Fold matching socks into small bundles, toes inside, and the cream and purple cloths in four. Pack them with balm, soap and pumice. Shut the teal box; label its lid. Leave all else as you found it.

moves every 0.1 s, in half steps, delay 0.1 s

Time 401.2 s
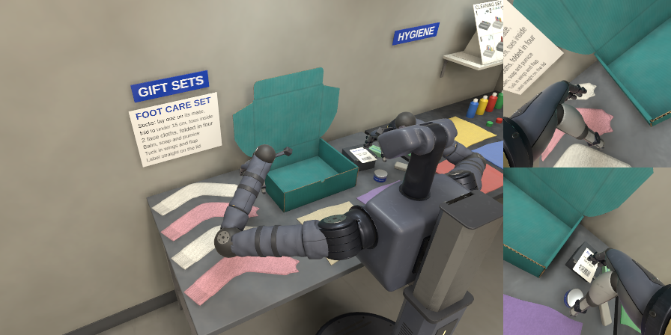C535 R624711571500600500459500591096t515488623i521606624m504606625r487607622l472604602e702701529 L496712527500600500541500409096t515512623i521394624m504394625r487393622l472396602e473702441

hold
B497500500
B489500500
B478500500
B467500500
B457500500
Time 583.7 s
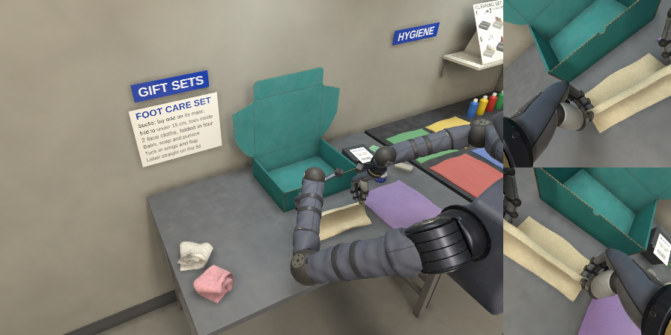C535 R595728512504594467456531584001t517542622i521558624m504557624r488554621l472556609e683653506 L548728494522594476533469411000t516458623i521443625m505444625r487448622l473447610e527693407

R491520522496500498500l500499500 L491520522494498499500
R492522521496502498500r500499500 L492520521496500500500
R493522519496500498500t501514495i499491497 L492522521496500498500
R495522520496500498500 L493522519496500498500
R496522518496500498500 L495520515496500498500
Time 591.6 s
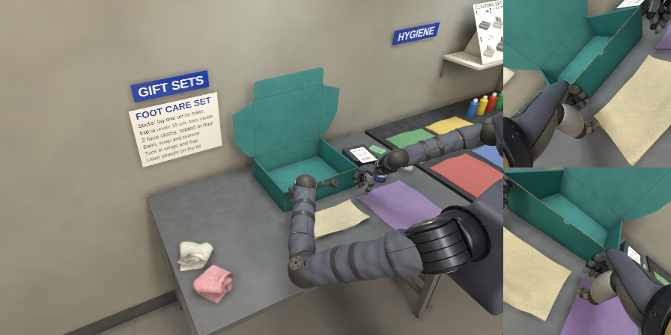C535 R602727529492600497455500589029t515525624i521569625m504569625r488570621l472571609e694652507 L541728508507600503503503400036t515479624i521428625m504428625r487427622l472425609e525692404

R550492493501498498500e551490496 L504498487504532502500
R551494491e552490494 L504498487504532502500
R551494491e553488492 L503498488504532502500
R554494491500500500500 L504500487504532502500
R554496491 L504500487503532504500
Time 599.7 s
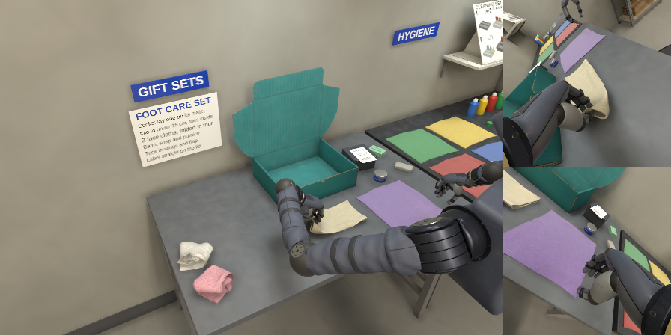C535 R677729513493600503452494587030t515525624i521569625m504569625r488570621l472571609e762648468 L548738496503600501407504462003t516458622i521440625m503440625r487444622l472442609e527690412

L511476505497500505500t501487495
L513476506496502507500
L515476505496502507500
L517478506496500507500i499509497
L521478508497500505500
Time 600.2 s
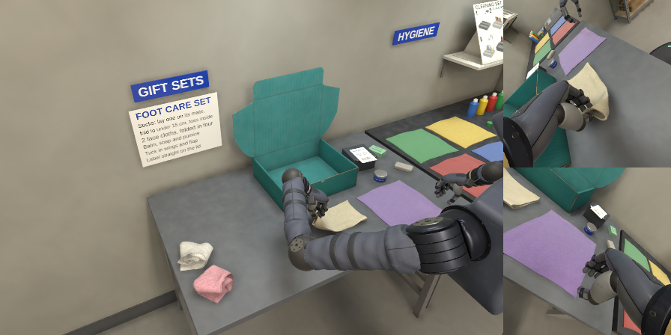C535 R677729513493600503452494587030t515525624i521569625m504569625r488570621l472571609e762648468 L551731498497600498407496463003t516458622i521440625m503440625r487444622l472443609e526687414

L521480508497500505500
L517484506497500505500
L513486506498500504500
L509492504498500504500
L505496503
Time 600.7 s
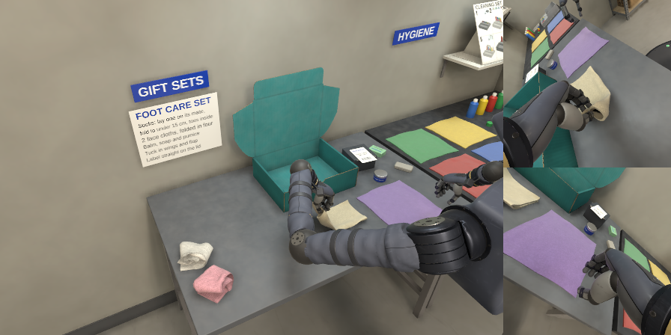C535 R677729513493600503452494587030t515525624i521569625m504569625r488570621l472571609e762648468 L555727499492600496407491463003t516458622i520440625m503440625r487444622l472443609e527685418

hold
hold
hold
L504498502
L507494504499500502500
L512492503
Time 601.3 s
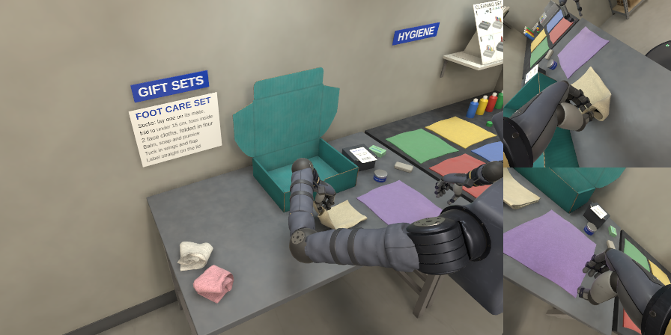C535 R677729513493600503452494587030t515525624i521569625m504569625r488570621l472571609e762648468 L556726500492600496407491463003t516458622i520440625m503440624r487444622l472443609e528685419

L513490504500500504500
L517490506
L521490508497498505500
L524490510496498507500
L528490511499500506500
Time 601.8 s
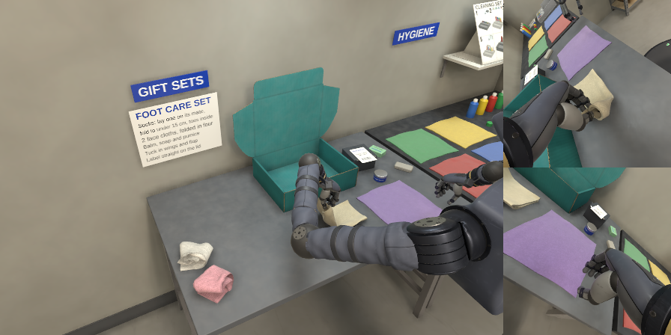C535 R677729513493600503452494587030t515525624i521569625m504569625r488570621l472571609e762648468 L561723502487599494408486463003t516458622i520440625m503440624r487444622l472443609e529684422

L526492510499500506500
L526494510497500505500
L526496510499500506500
L528498511499500506500
L528502511496500507500m501504499r500501500
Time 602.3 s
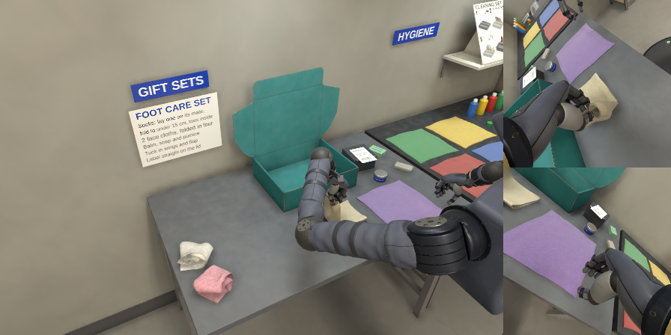C535 R677729513493600503452494587030t515525624i521569625m504569625r488570621l472571609e762648468 L568722505481598493409480463003t516458622i520441625m503440624r487444622l472443609e533683428

L528506511496498507500
L527510513499498506500
L528512511499500506500i500509497
L526512510497500505500
L526514510497498505500
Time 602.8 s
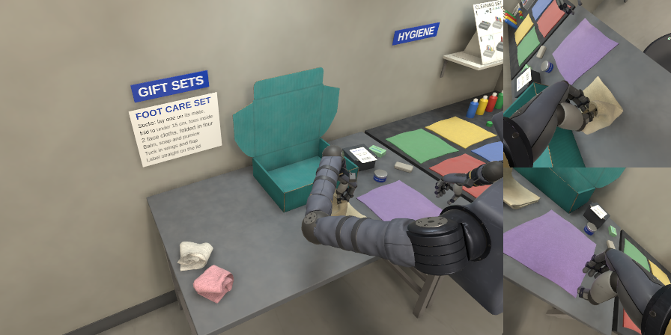C535 R677729513493600503452494587030t515525624i521569625m504569625r488570621l472571609e762648468 L575724508475596490411473463003t516459623i520441624m504441625r487445622l472443609e538682433

L526516510496498507500
L524516510497500505500
L522516509499500506500t501486494
L521518508499500506500
L521518508498500504500e517496515
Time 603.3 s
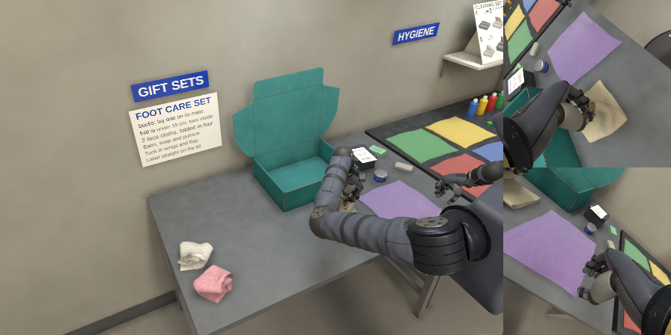C535 R677729513493600503452494587030t515525624i521569625m504569625r488570621l472571609e762648468 L582728511469594487413467463003t516459623i521441624m504441625r487445622l472443609e544683438

L518520509498500504500
L518522509499500506500
L519524507499500506500
L517522506498500504500
L513520504498500504500
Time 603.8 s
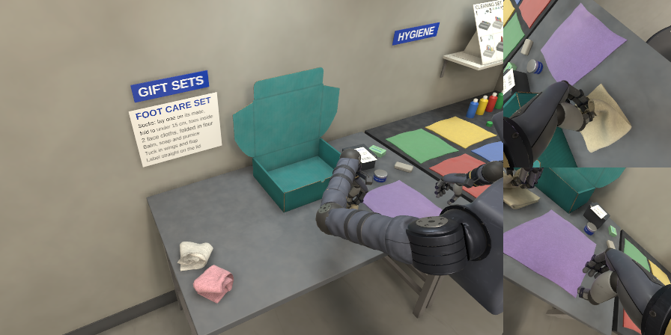C535 R677729513493600503452494587030t515525624i521569625m504569625r488570621l472571609e762648468 L587734513465593486415462463003t516459623i521441624m504441625r487445622l472443609e550683442

L510518503
L507516504499500502500
L505512503499500502500
L505508503
hold
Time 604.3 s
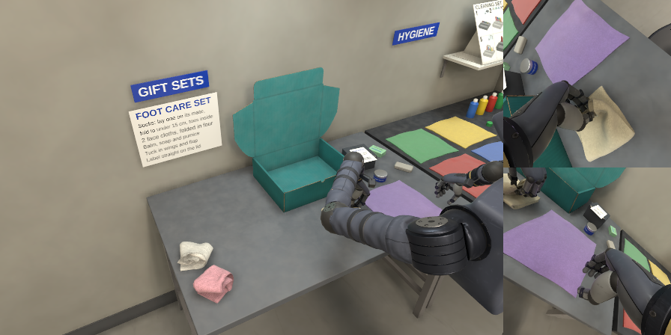C535 R677729513493600503452494587030t515525624i521569625m504569625r488570621l472571609e762648468 L589739514463592484416460464003t516459623i521441624m504441625r487445622l472443609e553684444

hold
hold
L503502499499500502500
L504504500
L505504503
L507506504
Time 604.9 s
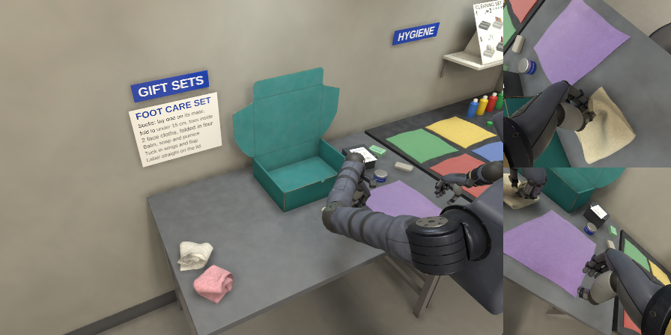C535 R677729513493600503452494587030t515525624i521569625m504569625r488570621l472571609e762648468 L590740514462591484416459464003t516459623i521441624m504441625r487445622l472443609e555684444

L505506503
L504504500
L504502500
L502502501m500504498
hold
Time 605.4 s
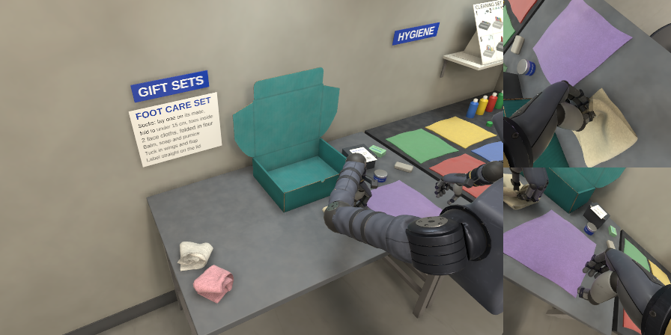C535 R677729513493600503452494587030t515525624i521569625m504569625r488570621l472571609e762648468 L591741515462591484416459464003t516459623i521441624m504441625r487445622l472443609e556684445

hold
L502498501501500498500
L502498501503500495500
L502500501504500493500t501491496i500507498m500503499r500499500l500499500
L502500501504500493500t500501500i500501500m500499500r500495500l500496500
L504498502504500493500t499508502i500498501m500498501r500493500l500494500
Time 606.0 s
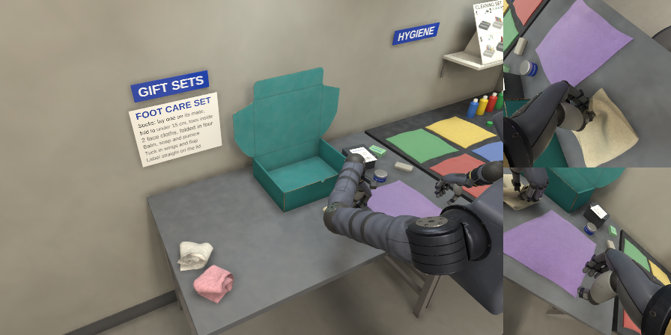C535 R677729513493600503452494587030t515525624i521569625m504569625r488570621l472571609e762648468 L592741515465593486415463463003t516459623i521441624m504441624r487445622l472442609e555685444

L504498502504500493500t499511502i500495501m500495501r500492500l500493500
L504500502501502494500t499511501i500495500l500495500
L502500501501502494500m500497500l500497500
L504500502504500493500i500497500m500497500r500497500l500496500
L502500501504500493500t500502500i500496500m500496500r500496500l500496500
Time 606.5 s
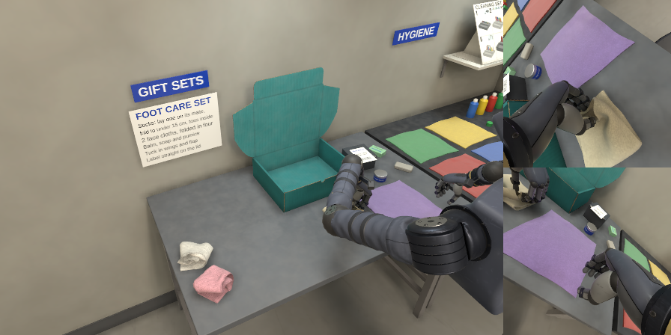C535 R677729513493600503452494587030t515525624i521569625m504569625r488570621l472571609e762648468 L593741516471595488412469463020t515472624i521436625m504436626r487436622l472434609e555686443

L502500501504500493500t500502500m500496500r500496500l500496500
L502498501504500493500
Li500499500
hold
hold
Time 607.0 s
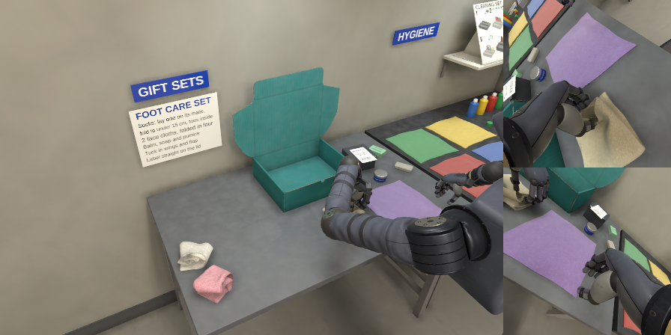C535 R677729513493600503452494587030t515525624i521569625m504569625r488570621l472571609e762648468 L594741516477597491411475463027t515474624i521432625m504432625r487432622l472430609e553687441

L504500500502500496500t500502500i500499500m500499500r500499500l500498500
L508500502502498492500
L509498504503498488500
L513494506506498487500
L513490504507496486500
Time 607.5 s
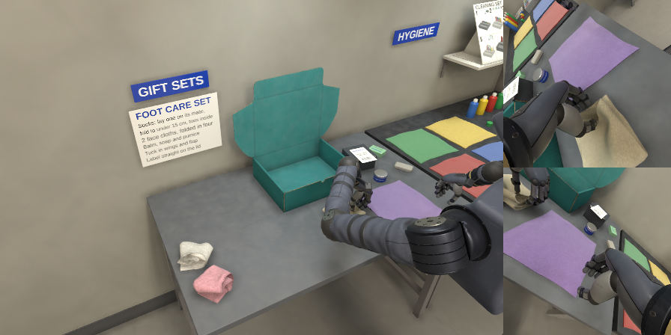C535 R677729513493600503452494587030t515525624i521569625m504569625r488570621l472571609e762648468 L596741517483598492410481461030t514476624i521431625m504431625r487431622l472428609e553689441

L512484503507490486500
L511472501506482487500
L510460498505476489500
L511456496504474491500
L512460495504474491500
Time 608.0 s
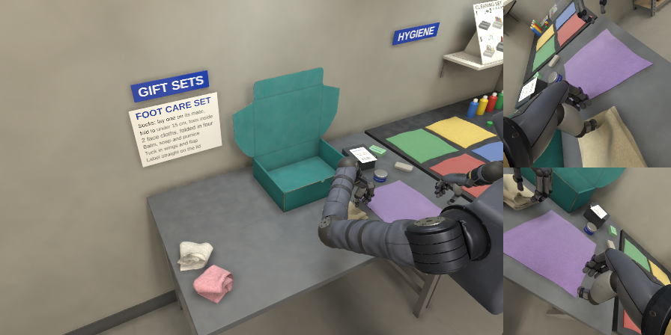C535 R677729513493600503452494587030t515525624i521569625m504569625r488570621l472571609e762648468 L599734518495600497414494449030t514476624i521431625m504431626r487430622l472428609e550691437

L514474494505474494500
L515486492504474497500
L518494491501474498500
L519498489499474497500e498510490
L519498489501474498500
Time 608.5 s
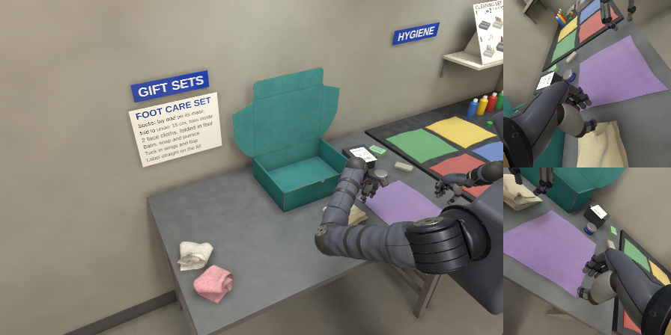C535 R677729513493600503452494587030t515525624i521569625m504569625r488570621l472571609e762648468 L604728516501600500430501429030t514476624i521431625m504431625r487430622l472428609e548694432

L520498486501472498500
L524498483501472498500
L525498481501474498500
L526498479498474499500
L527498477498472499500
